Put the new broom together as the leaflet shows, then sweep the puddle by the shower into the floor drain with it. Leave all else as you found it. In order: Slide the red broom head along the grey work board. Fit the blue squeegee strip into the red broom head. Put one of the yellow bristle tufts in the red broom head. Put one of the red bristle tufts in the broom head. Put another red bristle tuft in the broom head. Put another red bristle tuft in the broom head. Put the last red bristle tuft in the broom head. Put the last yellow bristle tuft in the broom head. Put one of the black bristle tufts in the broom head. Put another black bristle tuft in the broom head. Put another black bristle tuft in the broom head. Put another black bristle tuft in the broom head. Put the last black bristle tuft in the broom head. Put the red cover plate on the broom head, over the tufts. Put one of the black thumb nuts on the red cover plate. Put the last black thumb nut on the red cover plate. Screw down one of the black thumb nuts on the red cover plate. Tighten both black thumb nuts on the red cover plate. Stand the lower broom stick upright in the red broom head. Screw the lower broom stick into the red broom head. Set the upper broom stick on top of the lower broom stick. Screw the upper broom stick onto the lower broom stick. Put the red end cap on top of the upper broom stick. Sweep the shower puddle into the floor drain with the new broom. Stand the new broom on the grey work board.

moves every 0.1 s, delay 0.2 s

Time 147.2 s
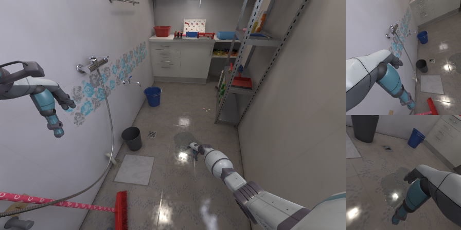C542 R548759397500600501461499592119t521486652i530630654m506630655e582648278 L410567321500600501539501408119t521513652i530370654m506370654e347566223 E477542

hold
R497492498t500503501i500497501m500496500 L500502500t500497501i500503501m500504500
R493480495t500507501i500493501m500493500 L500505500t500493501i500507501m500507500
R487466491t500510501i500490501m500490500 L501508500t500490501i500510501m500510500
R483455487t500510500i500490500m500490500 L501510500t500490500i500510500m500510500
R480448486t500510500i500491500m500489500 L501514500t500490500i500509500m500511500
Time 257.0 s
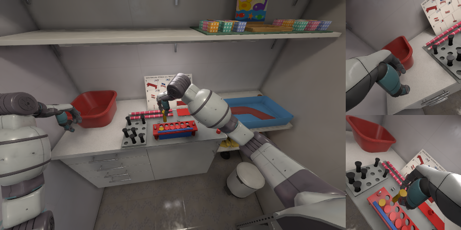C542 R493618385499600501453499588021t521537653i531582655m506576654e599615317 L367617357500600500513500401043t521474653i530411655m506410654e383640251 E492542

R559501497500508499500
R558504497499508499500
R549510497499507499500
R535518498
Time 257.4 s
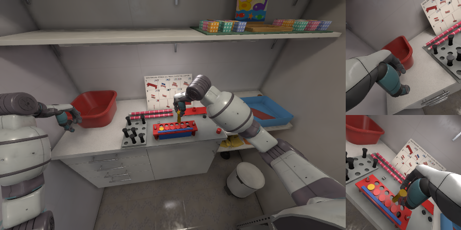C542 R517619384499600501463499593021t521537653i531582655m506576654e616614306 L367617357500600500513500401043t521474653i530411655m506410654e383640251 E492542

R519518499
R508511500
hold
hold
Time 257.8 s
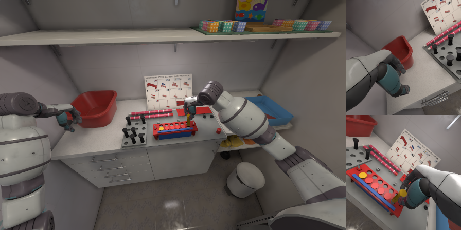C542 R527624383499600500466499594021t521537653i531582655m506576654e624614299 L367617357500600500513500401043t521474653i530411655m506410654e383640251 E492542

hold
R501505499501500501500
R502511499e507501492
R502516499
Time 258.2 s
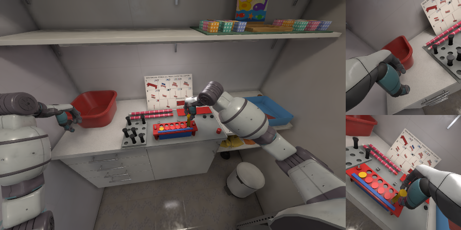C542 R527625383499600501466499594021t521537653i531582655m506576654e625615298 L367617357500600500513500401043t521474653i530411655m506410654e383640251 E492542

R501517500500500501500
R500525500
R500530500
R500531499
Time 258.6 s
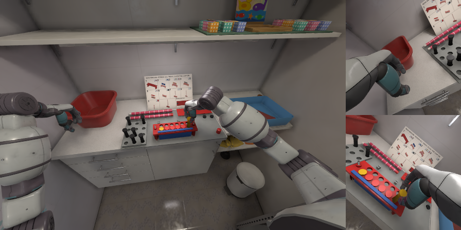C542 R527633383498600501466498594021t521537653i531582655m506576654e626616295 L367617357500600500513500401043t521474653i530411655m506410654e383640251 E492542

R500527499
R500517500t502515496i499489497
R500507500
hold
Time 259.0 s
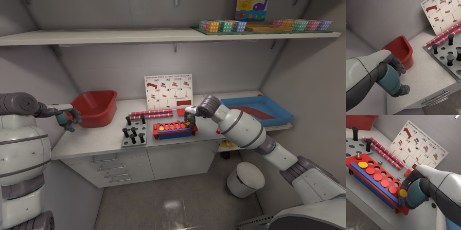C542 R527643383498600501466499594021t521537653i531582655m506576654e626619291 L367617357500600500513500401043t521474653i530411655m506410654e383640251 E492542

hold
Rt502511497i499492498m500497499
Rt501504499i500497499m500499499
Rt500499500i500501500m500501500
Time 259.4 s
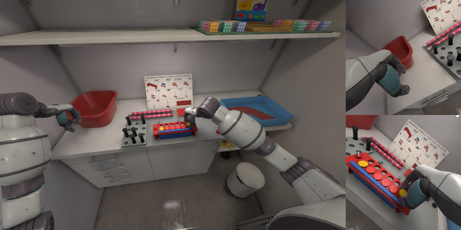C542 R527644383498600501466498594021t522537653i530582655m506576654e626620291 L367617357500600500513500401043t521474653i530411655m506410654e383640252 E492542

hold
Rt500499500i500501500m500501500
Rm500501500
Rt500497500i500503500m500503500
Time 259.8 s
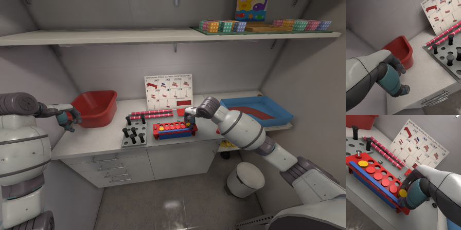C542 R528644383498600501466498594024t522536653i530584655m506577654e626620291 L367617357500600500513500401043t521474653i530411655m506410654e383640251 E492542

Rt500492500i500507500m500509500
Rt499490500i500507500m500510500
Rt499491500i500503500
Rt500497500i500499500
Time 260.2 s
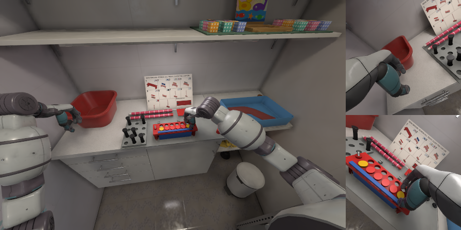C542 R527644383498600501466498594035t522531653i530589655m506584654e626620291 L367617357500600500513500401043t521474653i530411655m506410654e383640251 E492542

Rt500501500
Ri499498500
Rt500502500
R499498500i500499500
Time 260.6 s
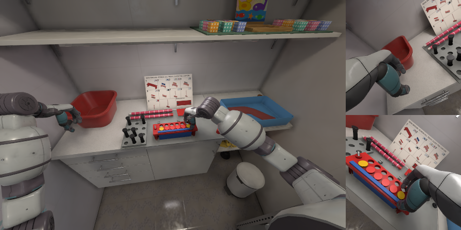C542 R527644383498600501466498594042t521527653i530589655m506588655e626620291 L367617357500600500513500401043t521474653i530411655m506410654e383640251 E492542

R495487499500499500500
R487477497500497500500
R470478493500493500500
R453489489500489499500
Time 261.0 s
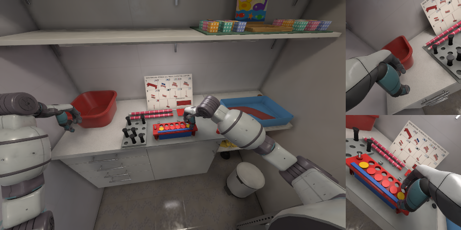C542 R526640383498600501465498594040t521528653i530588655m506588655e626620291 L367617357500600500513500401043t521474653i530411655m506410654e383640251 E492542

R443496487500487499500
R441498486500486499500
R442499486499486500500
R442500486499486500500
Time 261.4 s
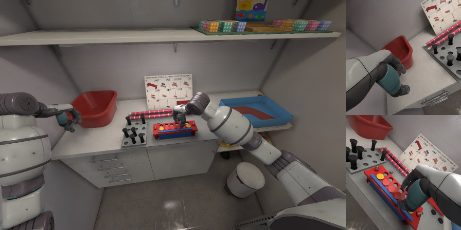C542 R508636378499600501452498588040t521528653i530588655m506588655e617621299 L367617357500600500513500401043t521474653i530411655m506410654e383640251 E492542

R442500486500487500500e462503521
R442500485500486500500
R442501486500487500500
R442502486499488500500
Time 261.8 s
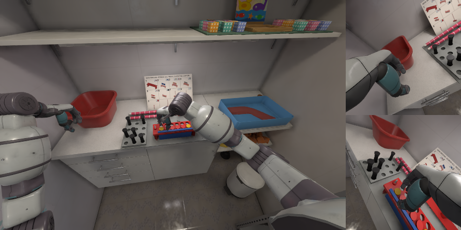C542 R481636372500600501434500575040t521528653i530588655m506588655e597624311 L367617357500600500513500401043t521474653i530411655m506410654e383640252 E492542

R442504486500491500500
R445505486500494500500
R453507488
R465505491
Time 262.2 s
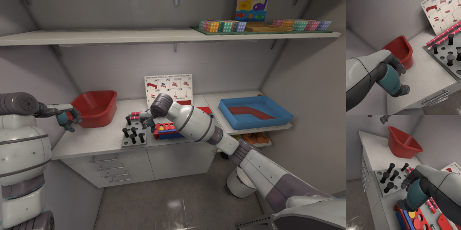C542 R458637366501600500424501565040t521528653i530588655m506588655e579626316 L367617357500600500513500401043t521474653i530411655m506410654e383640251 E492542

R481503495
hold
hold
R501500500
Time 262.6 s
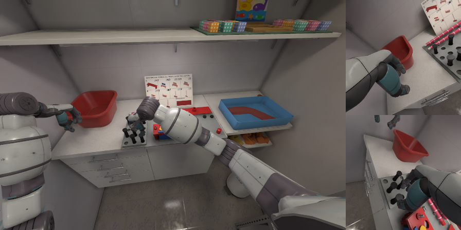C542 R449639364501600500424501565040t521528653i530588655m506588655e571627317 L367617357500600500513500401043t521474653i530411655m506410654e383640252 E492542

hold
R500505501
R501514501500499501500
R501522501
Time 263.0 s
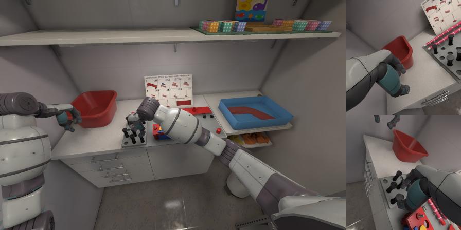C542 R449639364500600500424500565040t521528653i530588655m506588655e571627317 L367617357500600500513500401043t521474653i530411655m506410654e383640252 E492542

R501522501
R500516501
R500508500
R500502500
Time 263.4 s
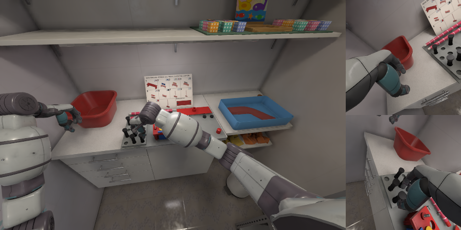C542 R449647364500600500424500564040t521528653i530588655m506588655e572630314 L367617357500600500513500401043t521474653i530411655m506410654e383640251 E492542

hold
hold
Rt500501500i500498500m500498500
Rt500505500i500494500m500495500
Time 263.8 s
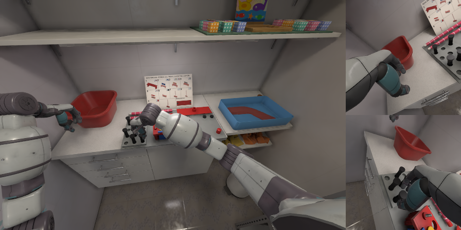C542 R449648365500600500424500564040t521528653i530588655m506588655e573630314 L367617357500600500513500401043t521474653i530411655m506410654e383640252 E492542

Rm500495500
Rt500504500i500494500m500495500
Rt500504500i500494500m500495500
Rt500504500i500494500m500495500
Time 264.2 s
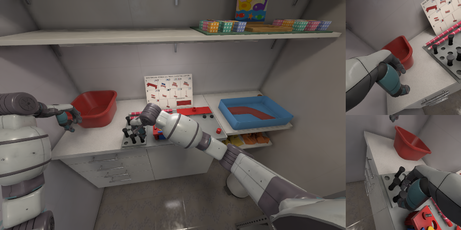C542 R449648365500600500424500564030t521532653i530582655m506583655e573630314 L367617357500600500513500401043t521474653i530411655m506410654e383640252 E492542

Rt500499500i500499500m500495500
Rm500495500
Rm500495500
Rm500495500
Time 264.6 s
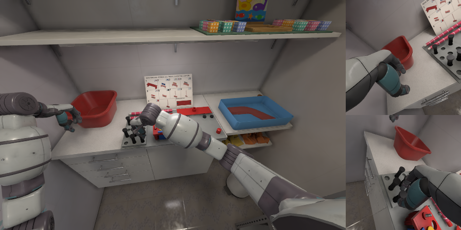C542 R449648365499600500424500564026t521532653i530580655m506577655e572630314 L367617357500600500513500401043t521474653i530411655m506410654e383640252 E492542

Rt500505499i500496499m500500499
Rt500510498i500494498m500500499
Rt501512498i500493498m500499499
Rt501512498i499492498m500497499
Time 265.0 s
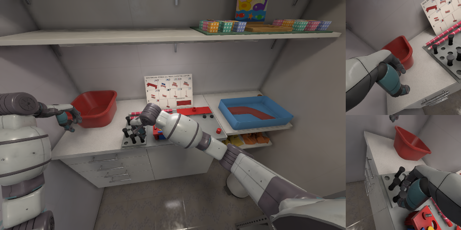C542 R449648365500600500424500564023t521533653i530578655m506575654e572630314 L367617357500600500513500401043t521474653i530411655m506410654e383640252 E492542

hold
Rt501510498
R500498500
R500489500
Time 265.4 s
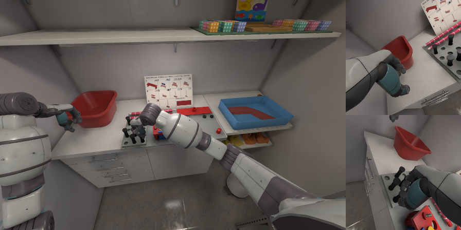C542 R449648365500600500424500564022t521534653i530579655m505575654e572630314 L367617357500600500513500401043t521474653i530411655m506410654e383640252 E492542

R500478500
R499468500
R499463500e496484515
R499456500
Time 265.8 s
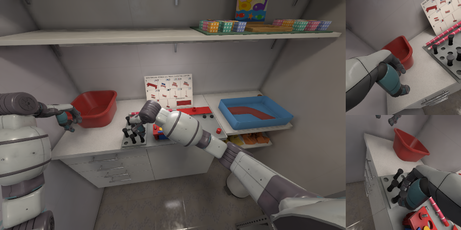C542 R449640365499600500424499564022t521534653i530579655m505575654e571628316 L367617357500600500513500401043t521474653i530411655m506410654e383640252 E492542

R502451502500501500500
R512458508500506500500
R523470516500512500500
R532485522500516500500
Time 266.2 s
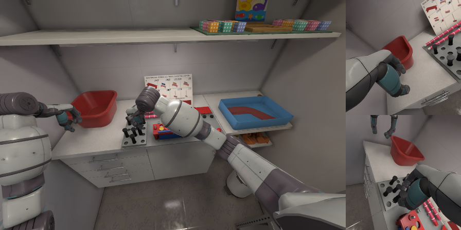C542 R449624365499600500424499565022t521534653i530579655m505575654e570622322 L367617358500600500513500401043t521474653i530411655m506410654e383640252 E492542

R535494524500518500500
R535500525500519499500t501511497i500491497
R535501525500519499500t501513497i500490497m501496499
R535503525500519499500t501515496i500489496m501496498
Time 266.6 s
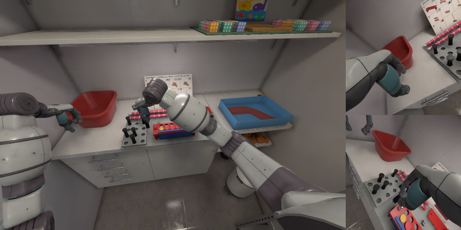C542 R462618374499600500441499581022t521534653i530579655m505575654e574619323 L367617358500600500513500401043t521474653i530411655m506410654e383640251 E492542

R535506524500518499500i500489497
R528513519500512499500
R519519513501506500500
R509516506
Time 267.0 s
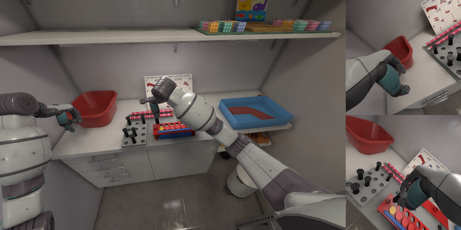C542 R476620384499600500463500593021t521535653i531578655m506574654e580620321 L367617358500600500513500401043t521474653i530411655m506410654e383640252 E492542

R503507502t501509498i499492498m500497499
Rt501510498
R499500500500500499500
hold
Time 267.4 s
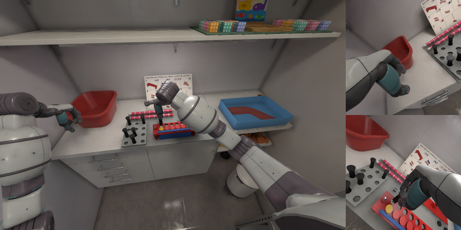C542 R479625386499600501466499594022t521534653i531579655m506575654e583622318 L367617358500600500513500401043t521474653i530411655m506410654e383640252 E492542

Rm500498499
R501502500500500501500e504500500
R502506501499500503500e507503496
R503512501499500504500e508506493
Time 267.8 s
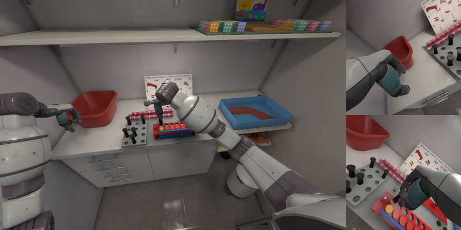C542 R479625386500600501466499594022t521534653i530578655m506575654e584621318 L367617358500600500513500401043t521474653i530411655m506410654e383640252 E492542

R502515501
R501521499
R500528500
R500531500
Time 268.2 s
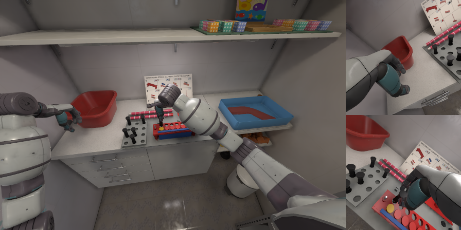C542 R480631386496600499466499594022t521534653i530578655m506575654e586624315 L367617357500600500513500401043t521474653i530411655m506410654e383640251 E492542

R500531500
R500522500
hold
hold
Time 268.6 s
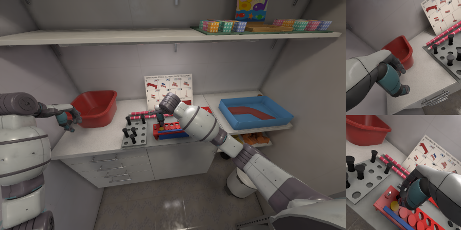C542 R480642386496600499466499594022t521534653i530578655m506575654e587627312 L367617357500600500513500401043t521474653i530411655m506410654e383640251 E492542

R500499500
hold
Rt502508498i499494498
Rt501503500i500498500m500499500
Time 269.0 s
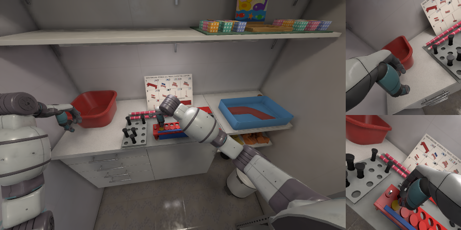C542 R480643386496600500466499594022t521534653i530578655m506575654e587628311 L367617357500600500513500401043t521474653i530411655m506410654e383640251 E492542

Rt500499500i500501500m500501500
hold
Rt499499500i500501500m500501500
Ri500501500m500502500
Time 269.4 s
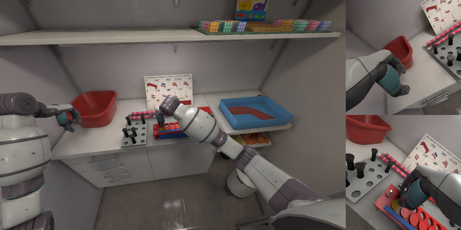C542 R480643386496600500466499594025t521533653i530580655m506575654e587628310 L367617357500600500513500401043t521474653i530411655m506410654e383640251 E492542

Rt500497500i500503500m500504500
Rt500494500i500507500m500509500
Ri500507500m500510500
Rt501497499
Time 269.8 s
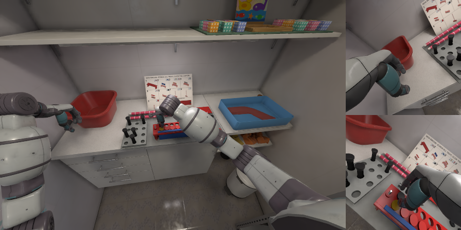C542 R480643386496600500466499594030t521531653i530582655m505579654e587628310 L367617357500600500513500401043t521474653i530411655m506410654e383640251 E492542

Rt501501499
Rt500501500
hold
hold
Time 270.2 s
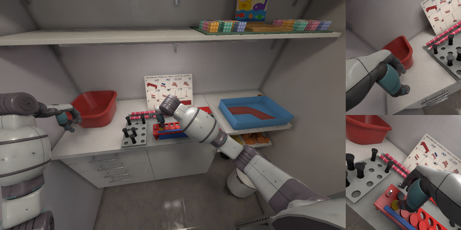C542 R480643386496600500466499594040t521527653i530588655m505588654e587628310 L367617357500600500513500401043t521474653i530411655m506410654e383640251 E492542

R499499500
R497489501500499500500
R492479504500496499500
R481479511500490499500
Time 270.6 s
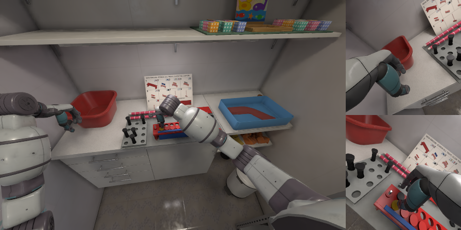C542 R480643386496600500466499594040t521527653i530588655m505588654e587628310 L367617357500600500513500401043t521474653i530411655m506410654e383640251 E492542

R471488517500485499500
R465496520500483499500
R463498521501482499500
R463499521501482499500
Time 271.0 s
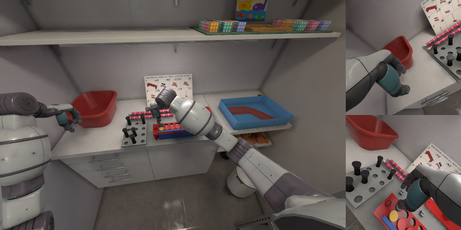C542 R470636392498600499449500586040t521527653i530588655m505588654e579622319 L367617357500600500513500401043t521474653i530411655m506410654e383640251 E492542

R463500521501482499500e473482519
R460502521501483500500
R459505522501486500500
R464509520500491500500
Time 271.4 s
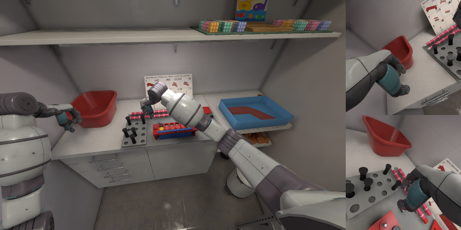C542 R456636399500600500432500573040t521527653i530588655m505588654e570617325 L367617357500600500513500401043t521474653i530411655m506410654e383640251 E492542

R473508515
R486506508501499501500
hold
hold
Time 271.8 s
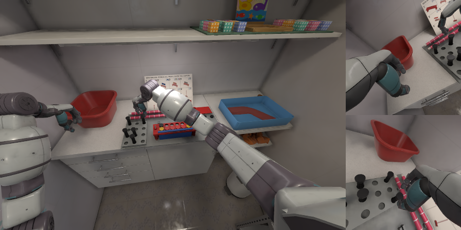C542 R443639406501600500424501565040t521528653i530588655m505588654e556612330 L367617357500600500513500401043t521474653i530411655m506410654e383640251 E492542

hold
hold
R500510503
R501519504
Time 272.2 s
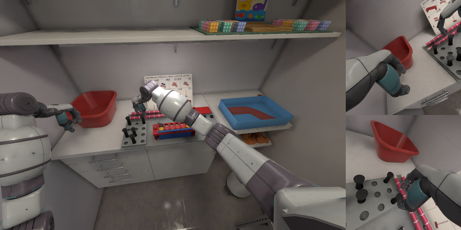C542 R443639406500600500424500565040t521528653i530588655m505588654e556612330 L367617357500600500513500401043t521474653i530411655m506410654e383640251 E492542

R501524503499500500500
R500520501
R500512501
R500505500
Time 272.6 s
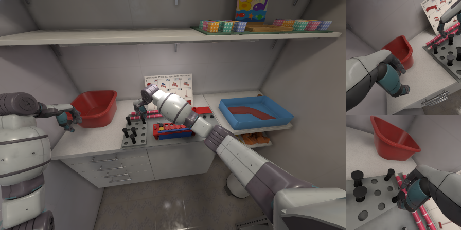C542 R443647408500600499424500565040t521528653i530588655m505588654e555615328 L367617357500600500513500401043t521474653i530411655m506410654e383640251 E492542

hold
hold
hold
Rt500504500i499494499m500497500
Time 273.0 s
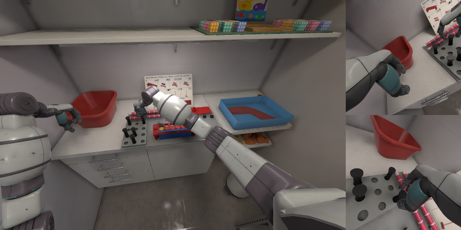C542 R443648408500600500424500565040t521528653i530588655m505588654e555615328 L367617357500600500513500401043t521474653i530411655m506410654e383640251 E492542

Rt500505500i499493499m500495500
Rt500505500i500494500
Rt500504500i500495500m500495500
Rt500504500i500495500m500495500
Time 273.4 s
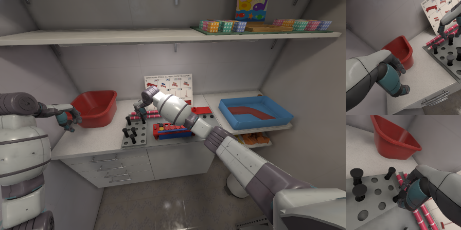C542 R443648408500600500424500565032t521531653i529583654m505584654e555615328 L367617357500600500513500401043t521474653i530411655m506410654e383640251 E492542

Rt500499500i500499500m500495500
Rm500495500
Rm500495500
Rm500495500
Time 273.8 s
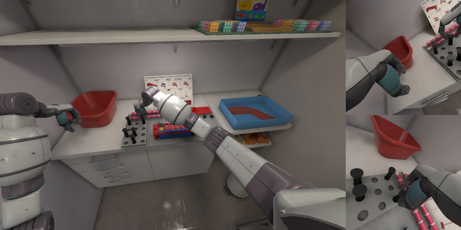C542 R443648408500600500424500565027t521532653i530580655m506577654e555615328 L367617357500600500513500401043t521474653i530411655m506410654e383640251 E492542

Rm500495500
Rt500504499i500497499m500500499
Rt501509498i500495498m500500499
Ri500495499
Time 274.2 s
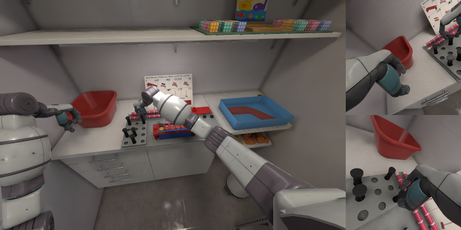C542 R443648408500600500424500565025t521531653i530580655m505573655e555615328 L367617357500600500513500401043t521474653i530411655m506410654e383640251 E492542

Rt501509499i500495499m501498500
Rt501510498i500493498m501498499
Ri500492498m500497499
hold
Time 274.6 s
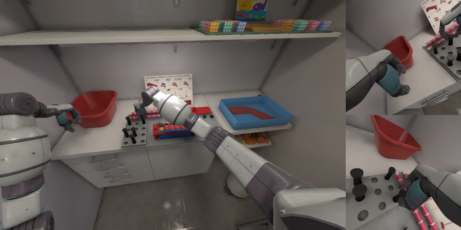C542 R443648408500600500424500565022t521534653i530580655m506574654e555615328 L367617357500600500513500401043t521474653i530411655m506410654e383640251 E492542

Rt501510498
R500494500
R500482500
R500470500
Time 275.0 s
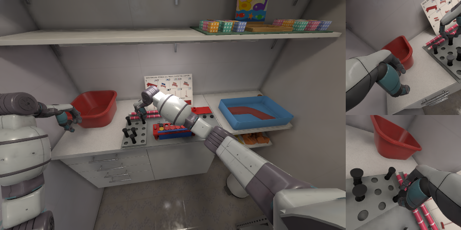C542 R443648408500600500424500565022t521535653i530580655m505573654e555615328 L367617357500600500513500401043t521474653i530411655m506410654e383640251 E492542

R500463500
R500457500
R500448500e500476514
R510451496500503500500i499491498
